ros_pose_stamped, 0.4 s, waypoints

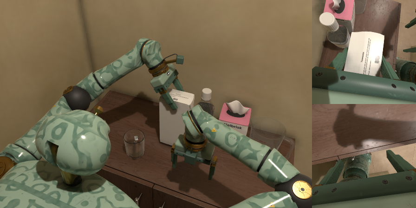R 436 -207 122, 0 0 -100, 0 -100 0, 110. L 634 -81 225, -1 -56 -83, -100 3 -1, 73. Camera -111 -337 835, 71 33 -63, 41 -91 -2
right_pose: {position: {x: 0.4359, y: -0.2072, z: 0.1218}, orientation: {x: 1.000, y: 0.001, z: 0.002, w: 0.001}}
right_gripper: {position: 0.1100}
left_pose: {position: {x: 0.6341, y: -0.0813, z: 0.2250}, orientation: {x: 0.666, y: -0.687, z: 0.205, w: 0.206}}
left_gripper: {position: 0.0735}

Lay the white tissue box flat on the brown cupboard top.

right_pose: {position: {x: 0.4358, y: -0.2071, z: 0.1218}, orientation: {x: 1.000, y: 0.001, z: 0.002, w: 0.001}}
left_pose: {position: {x: 0.6339, y: -0.0811, z: 0.2377}, orientation: {x: 0.666, y: -0.686, z: 0.206, w: 0.206}}
left_gripper: {position: 0.0636}
